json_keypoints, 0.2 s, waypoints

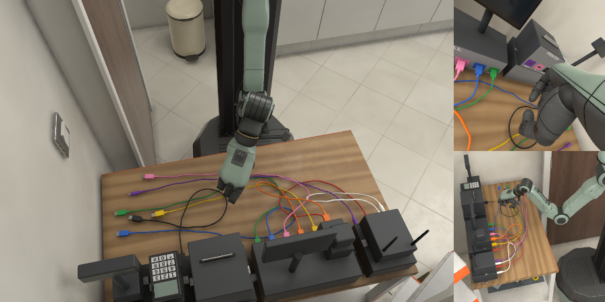R 647 -120 130, -2 -13 -99, 90 -44 4, 9, tips 22 37 128, 24 77 131, 8 53 90, -13 48 79. Base. Camera 1149 -178 1108, -55 4 -84, 9 100 -2
{"arm": {"points": [648.8, -104.7, 248.9, 633.6, -113.8, 129.4, 659.5, -126.5, 130.5], "thumb": [22.2, 36.7, 128.4], "index": [23.6, 76.7, 130.6], "middle": [7.9, 52.6, 89.7], "ring": [-13.4, 48.2, 79.4]}, "base": [0.0, 0.0, 0.000]}

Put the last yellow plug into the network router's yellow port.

{"arm": {"points": [649.3, -131.8, 240.8, 631.6, -156.3, 123.8, 658.4, -166.0, 125.3], "thumb": [22.4, 37.2, 128.6], "index": [23.6, 76.6, 130.5], "middle": [7.8, 52.8, 89.4], "ring": [-13.5, 48.3, 79.3]}}
